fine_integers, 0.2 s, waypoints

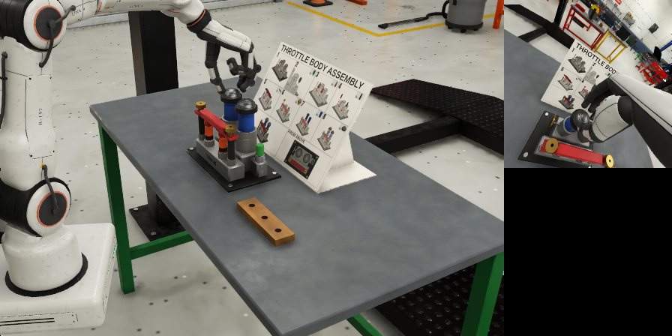R 495 436 213, 4 0 -100, 97 25 4, 37, tips 21 37 177, 34 95 178, 9 95 178, -14 57 93, -30 56 85. Base. Camera 401 -1045 764, 9 87 -48, 99 -10 0
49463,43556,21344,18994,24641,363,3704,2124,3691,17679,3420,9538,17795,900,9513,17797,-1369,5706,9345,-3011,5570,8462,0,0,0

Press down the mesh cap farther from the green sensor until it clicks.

49415,43547,21457,18982,24644,353,3746,2124,3591,17679,3320,9438,17795,900,9413,17797,-1373,5717,9332,-2941,5502,8384,-5,-1,2
